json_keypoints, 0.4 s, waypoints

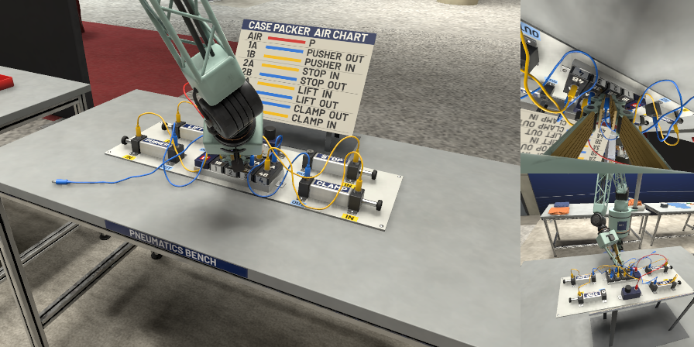R 974 -296 74, 67 31 -68, -42 91 0, 12. Camera 128 -725 567, 80 34 -49, 41 -91 3
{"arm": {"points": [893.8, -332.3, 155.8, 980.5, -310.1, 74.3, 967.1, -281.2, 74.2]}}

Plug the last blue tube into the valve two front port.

{"arm": {"points": [894.9, -334.3, 156.1, 984.5, -318.3, 74.5, 964.6, -275.9, 74.4]}}
